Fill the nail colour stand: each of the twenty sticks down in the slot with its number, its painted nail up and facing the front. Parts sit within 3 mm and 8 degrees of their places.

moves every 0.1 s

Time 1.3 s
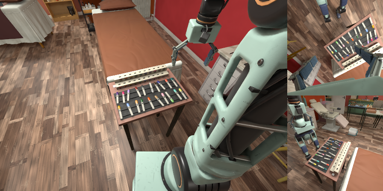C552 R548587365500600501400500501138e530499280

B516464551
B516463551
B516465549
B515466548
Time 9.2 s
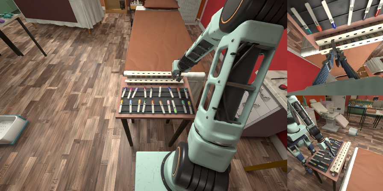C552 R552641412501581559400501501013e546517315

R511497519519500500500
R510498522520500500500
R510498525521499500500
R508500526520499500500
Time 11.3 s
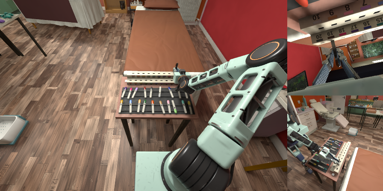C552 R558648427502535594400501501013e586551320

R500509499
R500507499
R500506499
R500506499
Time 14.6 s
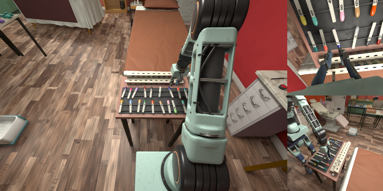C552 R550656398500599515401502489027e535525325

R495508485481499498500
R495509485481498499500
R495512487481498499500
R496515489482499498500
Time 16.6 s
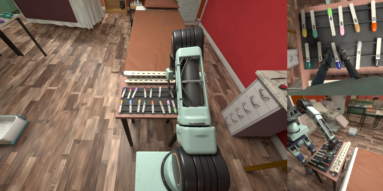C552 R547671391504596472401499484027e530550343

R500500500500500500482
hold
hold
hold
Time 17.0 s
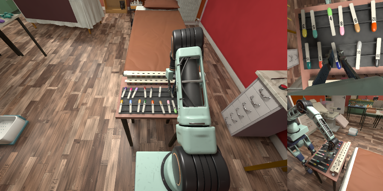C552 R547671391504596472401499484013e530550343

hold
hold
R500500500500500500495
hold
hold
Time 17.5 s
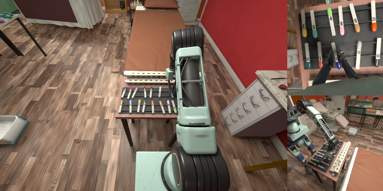C552 R547671391504596472401499484013e530550343

hold
hold
R500495499503500500500
R500489500506501501500
R498479502512501501500
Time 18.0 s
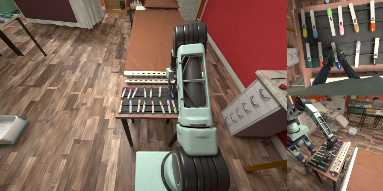C552 R547668391503598479401500485013e530546340

R496474506517501501500
R492475510519502501500
R490480514518502502500
R489483517518501502500
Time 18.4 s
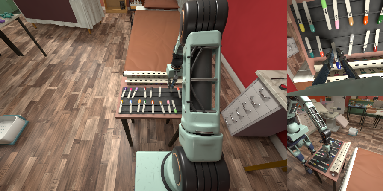C552 R544658396501600506401502488013e530529330

R489482518519501502500
R488480517519502501500
R488480517519502501500
R488482517519502502500
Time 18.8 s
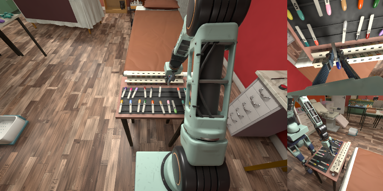C552 R539649404500594535400503491013e530520321

R488484516519501502500
R488487516519501502500
R488491516519502501500
R488494516520502501500
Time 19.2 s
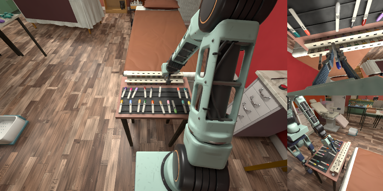C552 R534644411500580560400504495013e536517317

R488496517520501502500
R488497520520501502500
R488499524519501502500e518522520
R489501526519501501500
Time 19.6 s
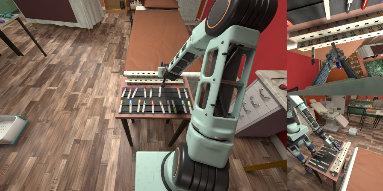C552 R529643419500560580400503498013e544523322

R492501526520502501500
R494503520520502502500
R496506514519501502500
R499507507516501501500
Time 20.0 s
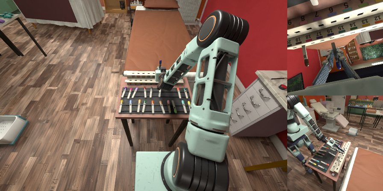C552 R527645427501536593400501501013e548538333

R500508502512501501500
R500507500
R501505500502500500500
R500503500
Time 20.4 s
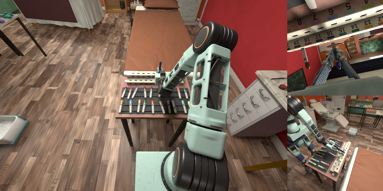C552 R527648427502528596400500502013e549546338

R500502500
hold
hold
hold
R500502500
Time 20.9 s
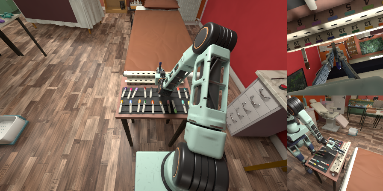C552 R527648427502528596400500502013e549547338

R500504500
R500505500
R500506500
R500506500
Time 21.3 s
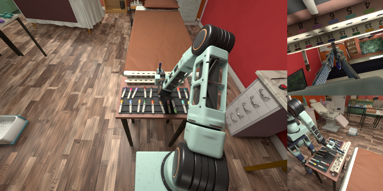C552 R527651427502528596400500502013e549548339

R500506500
R500506500
R500506500
R500506500
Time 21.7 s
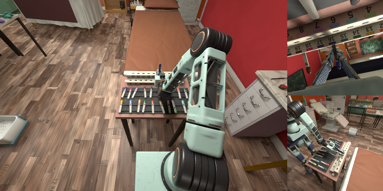C552 R527653427502528596400500502013e549551340

R500506500
R500504500
hold
hold
R500501500500500499514
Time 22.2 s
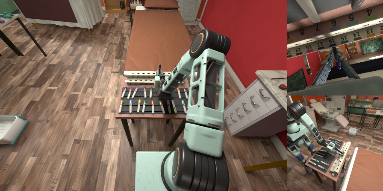C552 R527655427502528596400500502013e549552341

hold
hold
hold
hold
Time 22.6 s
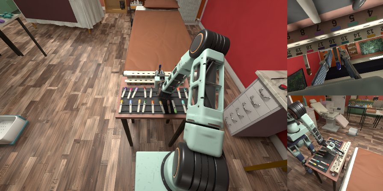C552 R527655427502528596400501502027e548552341

hold
R500499498500501501500
R500497494
R499496489500504502500
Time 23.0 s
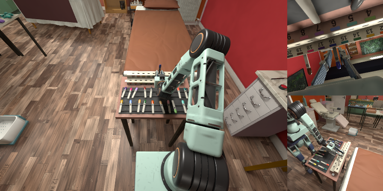C552 R527654426503528596400500503027e548552341

R499495483500510505500
R501495481500515507500
R504497484500517507500e496502502
R507499489501517508500
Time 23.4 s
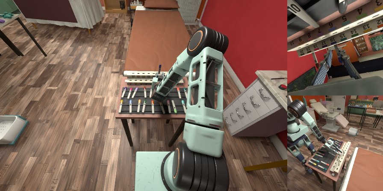C552 R527653419518529594403491522027e546551341

R509501492501517508500
R509502493500518508500
R509502493500518508500
R510502494500517508500
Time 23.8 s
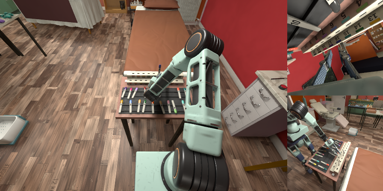C552 R531653415538532587414480546027e545553342

R510502494500517508500
R510502494500518509500
R509501494500517508500
R510501494501517508500e504506502
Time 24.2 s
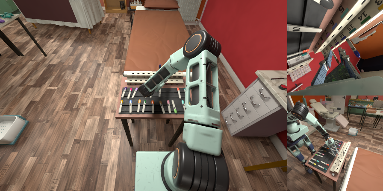C552 R535654413555538574431470566027e544555343

R510501494501517508500e505507502
R511502495500517508500e505506501
R510502495500517508500
R510501494500517508500
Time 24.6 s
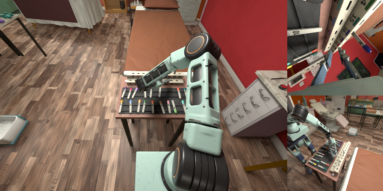C552 R540655410567546559455462581027e546558344

R511501494500518509500
R512501494500518509500
R511502495500517508500
R511502494500517508500
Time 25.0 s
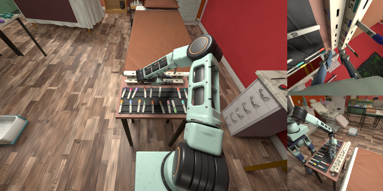C552 R544655407573555540483458589027e549559344

R511501494500517508500e510507500
R512501494500517508500
R512502495500517508500
R512502495501517508500
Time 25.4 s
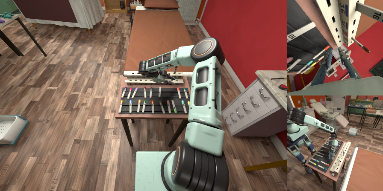C552 R549656405574564521511458590027e553562343

R512501494501517508500
R511501494500517508500
R512501494500517508500
R512502494500517508500
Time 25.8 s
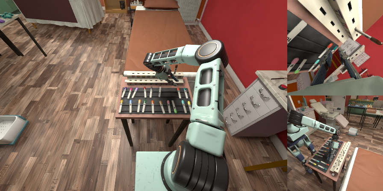C552 R554657402568573502539460583027e557563342

R513502494500517508500
R513502494500517509500
R513501494500517509500e516508496
R513501493500517508500
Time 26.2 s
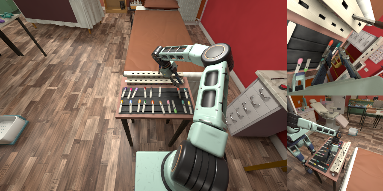C552 R560657400557581486564467569027e563566341

R512502493500517508500
R513502494500517508500
R513502494500517508500
R513502493500517508500
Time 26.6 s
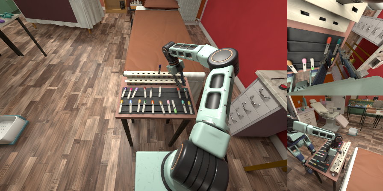C552 R565658397541587473583476550027e569568339

R513502493500517508500
R513502493501517508500
R513504493500517508500
R513506493500517508500
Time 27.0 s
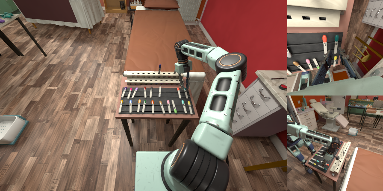C552 R571659394522591465596487526027e576571336

R511510494500517508500
R509511495500516508500
R507511496500514507500
R504507498500510505500
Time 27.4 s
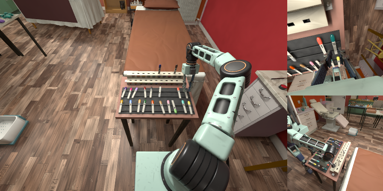C552 R575663392502593462600499503027e581577333

R501505499500505502500
hold
hold
R500500500500500500500
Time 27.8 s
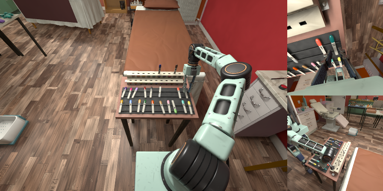C552 R575665391499593462600501499027e582578333

hold
hold
R500507500
R501514499500501500500
R501515499
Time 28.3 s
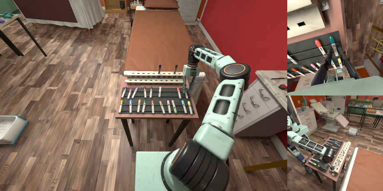C552 R575668391498593462600501498027e582580333

R501511500
R500506501
hold
hold
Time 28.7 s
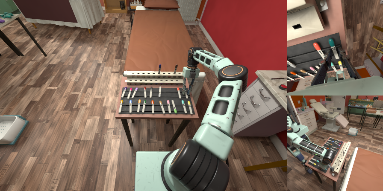C552 R576671391498593462600501497027e582581333

R500500499501500500482
hold
R500500500
hold
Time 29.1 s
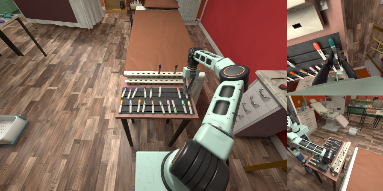C552 R576671391498593463600501497013e583581333

hold
hold
R500500500499500500495
hold
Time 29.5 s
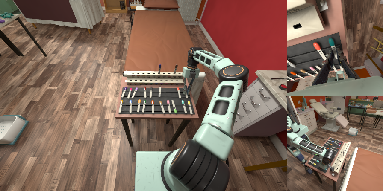C552 R576671391498593462600501497013e582581333

hold
hold
hold
R500495500503500500500
R498488500507500499500e517484485
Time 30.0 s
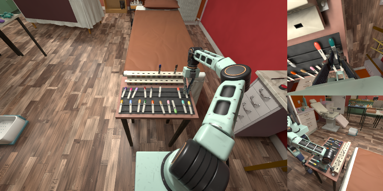C552 R575669391499594465600501498013e583580332

R494478503513500499500e524476478
R487472507517500500500e525469472
R478473511519500501500e518468476
R471478516519500501500e511472480
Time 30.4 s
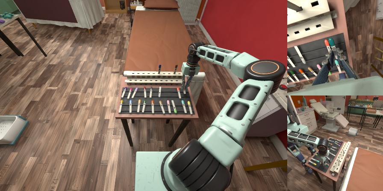C552 R568659395500599490600500498013e592568322

R468482518518500500500e505478486
R466481519519500500500e503478487
R465480518519500501500e502480488
R465479518520500501500e500481490
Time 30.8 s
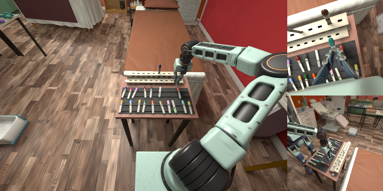C552 R554650403500598518600500498013e594558316

R467481517519500500500e497482493
R466483518519500500500
R466487517519500500500
R466490516519500500500
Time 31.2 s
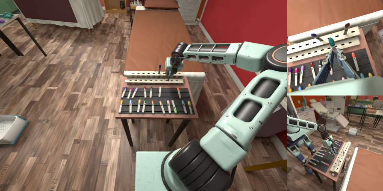C552 R539643411501589545600500497013e590550315

R466492516519499500500e491496507
R466495517519499500500e493507512
R466498520520500500500e493517518
R468498523520500500500e493525521
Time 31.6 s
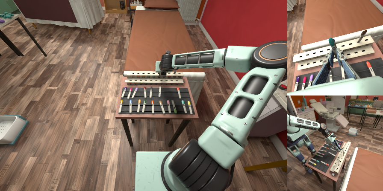C552 R524642419502573569600500498013e586552320

R473499524520500500500
R480500522520500500500
R488502516520500500500
R495505509519500500500
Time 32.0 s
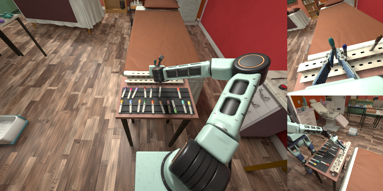C552 R517642427502550586600500498013e585566328

R499507504516500500500
R500507501512500500500
R500506500
R500506500502500499500
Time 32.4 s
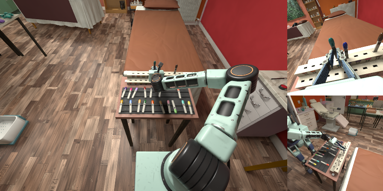C552 R517645427502537593600500498013e586578329

R500504500
R500502500500500500500
hold
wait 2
R500503500
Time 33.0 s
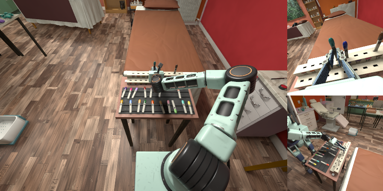C552 R517646427502537593600500498013e586579330

R501505499500499501500
R501507499
R500508500
R500509500
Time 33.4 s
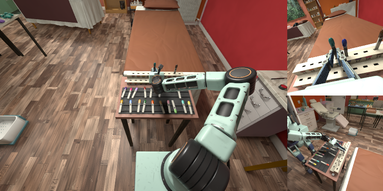C552 R517649427501537593600501499013e587581330

R500511500
R500509499
R500505499
hold
